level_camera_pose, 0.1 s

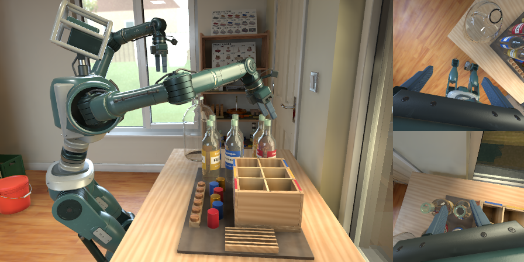R 276 217 1010, 49 86 14, 29 0 -96, 50. L -176 49 1355, 0 100 0, 39 0 -92, 110. Base. Camera 509, -1 26 96, 100 3 0
R569554502549586514529500404050 L456512589500600500539500408110 B500500500

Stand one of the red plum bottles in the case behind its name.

R569561502548586515529500404050
